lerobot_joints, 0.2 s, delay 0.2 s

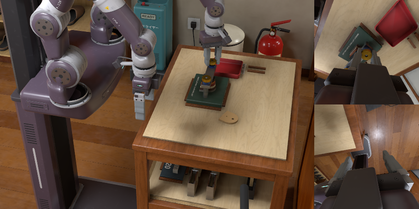R joints -3 -11 27 126 0 38 3, 299 -175 194, -1 0 -100, 0 -100 0, 94. L joints 10 23 23 99 0 35 110, 439 252 117, 0 0 -100, 87 49 0, 30. Torso joints 688. Base. Camera 659 -1408 1162, -20 77 -60, 97 25 -1
{"right_j1.pos": -3.4, "right_j2.pos": -11.2, "right_j3.pos": 26.8, "right_j4.pos": 126.5, "right_j5.pos": -0.1, "right_j6.pos": 38.1, "right_j7.pos": 3.5, "right_grip.pos": 100, "left_j1.pos": 9.5, "left_j2.pos": 23.1, "left_j3.pos": 22.6, "left_j4.pos": 99.4, "left_j5.pos": 0.1, "left_j6.pos": 34.9, "left_j7.pos": 109.9, "left_grip.pos": 32, "t1.pos": 688.2, "forward.pos": 0.0, "left.pos": 0.0, "turn_left.pos": 0.0}

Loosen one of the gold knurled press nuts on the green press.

{"right_j1.pos": -3.4, "right_j2.pos": -11.1, "right_j3.pos": 26.8, "right_j4.pos": 126.4, "right_j5.pos": -0.1, "right_j6.pos": 38.1, "right_j7.pos": 3.5, "right_grip.pos": 100, "left_j1.pos": 9.6, "left_j2.pos": 23.3, "left_j3.pos": 22.7, "left_j4.pos": 98.9, "left_j5.pos": 0.5, "left_j6.pos": 35.6, "left_j7.pos": 161.8, "left_grip.pos": 43, "t1.pos": 688.2, "forward.pos": -0.2, "left.pos": -0.1, "turn_left.pos": 0.0}
